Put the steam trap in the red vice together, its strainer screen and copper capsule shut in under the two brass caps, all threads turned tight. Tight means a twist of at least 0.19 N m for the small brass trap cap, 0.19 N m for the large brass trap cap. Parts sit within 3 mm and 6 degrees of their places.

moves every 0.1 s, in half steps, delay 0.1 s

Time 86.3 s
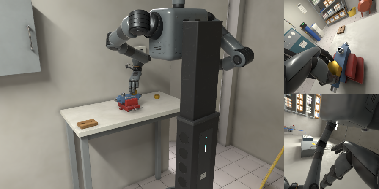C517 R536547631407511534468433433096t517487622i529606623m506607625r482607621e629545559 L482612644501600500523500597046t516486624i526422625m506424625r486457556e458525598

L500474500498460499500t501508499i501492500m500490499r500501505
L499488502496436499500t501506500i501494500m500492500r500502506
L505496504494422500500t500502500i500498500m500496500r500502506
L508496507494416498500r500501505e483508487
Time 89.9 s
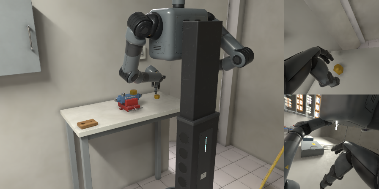C517 R535547631407511534468433433096t517487622i529606623m506607625r482607621e629545559 L526623684503598518478519404059t517491623i527416625m506416625r487460567e481565572

L507528539480502503500e515454574
L505534538475502504500t500501500i500501500m500501500e527444583
L504534529480500503500t500493499i500503500m500503499r500500499e532450568
L503534516488500504500t500499500i500502500m500502500r500499500e534464547
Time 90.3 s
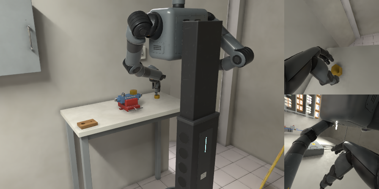C517 R535547631407511534468433433096t517487622i529606623m506607625r482607621e629545559 L527629690501600504477504403052t517488624i527419625m506419625r487460567e484557585

L500532506495500502500t500495500i500503500m500503500r500500499e526480527
L499526502t500501500i500501500m500500501r500500501e519488513
L498516499e511494506
hold
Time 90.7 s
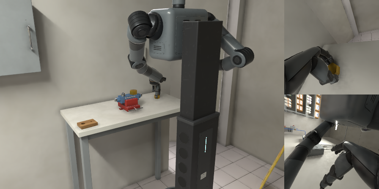C517 R536547631407511534468433433096t517487622i529606623m506607625r482607621e629545559 L527636692500600500477500403046t517484624i526422625m506422625r487460567e490551592

hold
hold
Lt500497500i500503500m500504500
L501500498t500492500i499508500m500509500
Lt500488500i499512500m500512500
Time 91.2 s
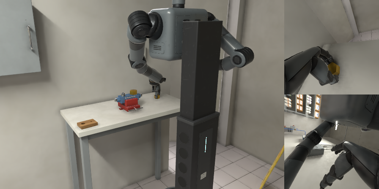C517 R536547631407511534468433433096t517487622i529606623m506607625r482607621e629545559 L527636692500600500477500403046t517484624i526422625m506422625r487460567e491551592

Lt500498500i500501500m500502499r500500499e494496504
Lt501488497i500504498m500504497r500500498
Lt503474492i499510497m500510495r500500497
L500496500t503467488i499516495m500515494r500500497
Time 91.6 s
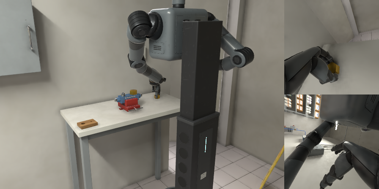C517 R535547631407511534468433433096t517487622i529606623m506607625r482607621e629545559 L527636691500600500477500403033t517478623i526428624m506428624r487460566e490550593

L499480497500496500500t503469490i499516496r500500497
L492462493500492500500t503468489i498519495m500519494r500500497
L480446480500484500500r500500497
L466436466500474500500t504467488m500518494r500500497
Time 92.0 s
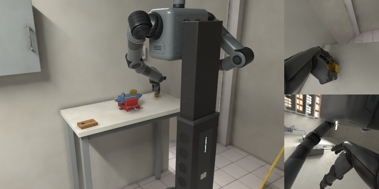C517 R536547631407511534468433433096t517487622i529606623m506607625r482607621e629545559 L526631690500600500482500402031t516477623i526429624m506429624r487459562e481552590

L453436455500466500500
L445438447500458500500i499516496r500499497e436518448
L441444442500452500500t504468489m500517494e449518447
L440448439498450499500e463518446
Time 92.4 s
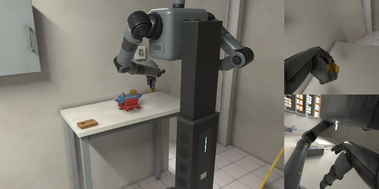C517 R535547631406511534468433433096t517487622i529606623m506607625r482607621e629545559 L516619681500600501506501400031t516477623i526430624m506429624r487459559e470555581

L438454436497446501500t504470490m500516494r500499499e477520449
L436456436497442501500i499515496e484520451
L436460436497442501500t504471490m500515494r500499499e491520456
L435462433497442501500t504471491m500515495e496518458
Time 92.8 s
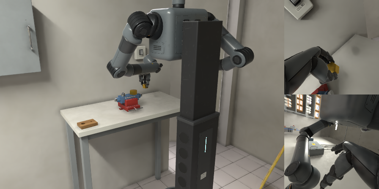C517 R535547631406511534468433433096t517487622i529606623m506607625r482607621e629545559 L501606666500600501550501413031t516477623i526430624m506429624r487458557e462561566

L433466432497440501500t504472491i499514496e500518460
L433470432497442501500e502516460
L434476431497444501500e502516460
L432480430497446501500e503514458
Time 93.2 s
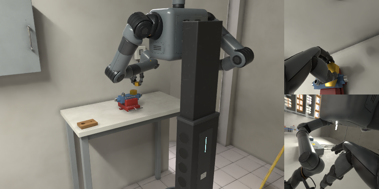C517 R536547631406511534468433433096t517487622i529606623m506607625r482607621e629545559 L486599651501600501582500443031t516477623i526430624m506429625r486457556e462564556

L430488429497450501500e502512456
L430498429497454501500e500510453
L438514436497460501500e500508453
L449530447497468501500
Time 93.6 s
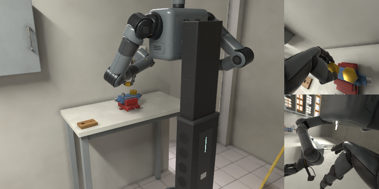C517 R536547631407511534468433433096t517487622i529606623m506607625r482607621e629545559 L473597637500600501596500473031t516477623i526430624m506429625r486457556e462566548

L468538467497478501500
L485536484497486501500
L496522494
hold
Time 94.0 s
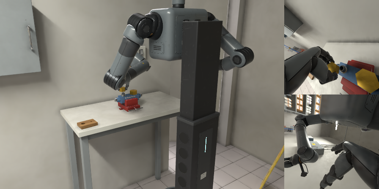C517 R535547631407511534468433433096t517487622i529606623m506607625r482607621e629545559 L465604629500600500600500492031t516477623i526430624m506429625r486457556e463568541

hold
hold
hold
Le527514495
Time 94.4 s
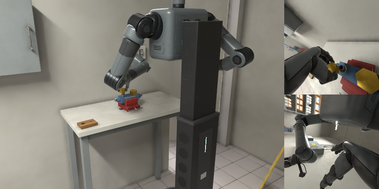C517 R535547631407511534468433433096t517487622i529606623m506607625r482607621e629545559 L465605629500600500600500492031t516477623i526430624m506429625r486457556e463568541

Le557526489
Le571528488
Le574524491
Le566518495
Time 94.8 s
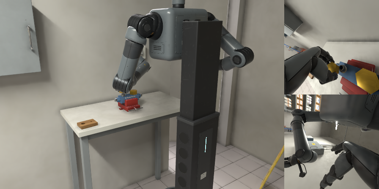C517 R536547631407511534468433433096t517487622i529606623m506607625r482607621e629545559 L465605629500600500600500491031t516477623i526430624m506429625r486457556e473572539

hold
hold
hold
L502504511
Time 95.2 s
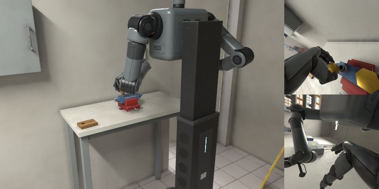C517 R536547631407511534468433433096t517487622i529606623m506607625r482607621e629545559 L465605629500600500600500491031t516477623i526430624m506429625r486457556e482574539

L504510523
L505514527
L504516525
L501516513
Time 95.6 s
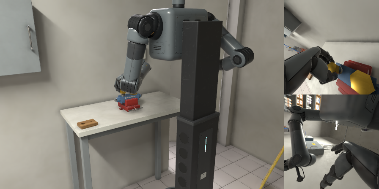C517 R536547631407511534468433433096t517487622i529606623m506607625r482607621e629545559 L466607634500600499600500491031t516477623i526430624m506429625r486457556e482574542

L501514503
L499512497
L499508497
L496506499
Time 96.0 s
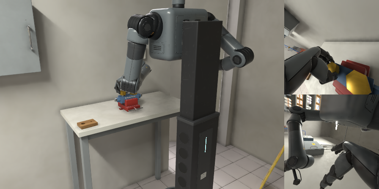C517 R535547631407511534468433433096t517487622i529606623m506607625r482607621e629545559 L466611635500600500600500491031t516477623i526430624m506429625r486457556e483574543

L496504499
L496504499500498500500
L494504498
hold
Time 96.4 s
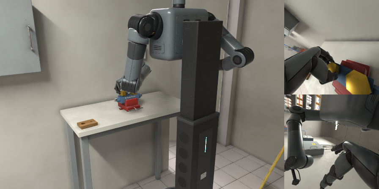C517 R536547631407511534468433433096t517487622i529606623m506607625r482607621e629545559 L466611635500600500600500492031t517478623i526430624m506430624r486457556e483574543

L494506498
hold
Lt504470490m500513495
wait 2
L497506497500528500500t504474492i499511497m500511496
L499506497500560500500t504477494i499509498m500510497
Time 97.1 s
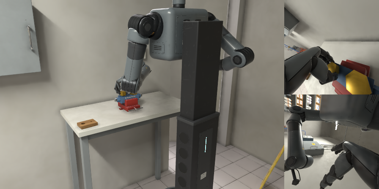C517 R536547631407511534468433433096t517487622i529606623m506607625r482607621e629545559 L465611635500600500599500489031t517478623i526430624m506430624r486457556e483574543

L498506499501586498500t503479495m500509498
L498506499501604498500t502481495i499508498m500508497e411466424
L499506497500610500500m500507498
L499506497500612500500t501480495m500508497e394432447
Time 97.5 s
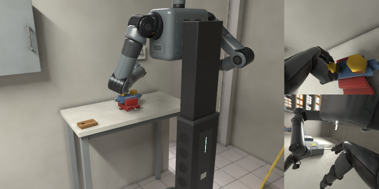C517 R536547631406511534468433433096t517487622i529606623m506607625r482607621e629545559 L466612634500600500570500429032t518478623i526429624m506430624r486457556e469570530

L499504497501614498500t501476494i499512498m500510497
L499504497501612498500t501473492i499513497m500512496
L499504497501602498500i499514497
L499504497501594498500
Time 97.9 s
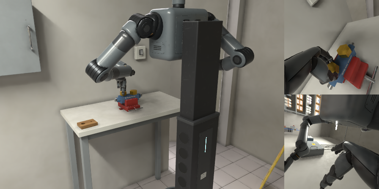C517 R535547631407511534468433433096t517487622i529606623m506607625r482607621e629545559 L466612634499600500485500401031t517477623i526429624m506429624r486457556e440548525

L498504499499590497500t502474492i499513497
L496504499498586499500
L494504498498586499500t502475493i499512497
L496504499498590499500
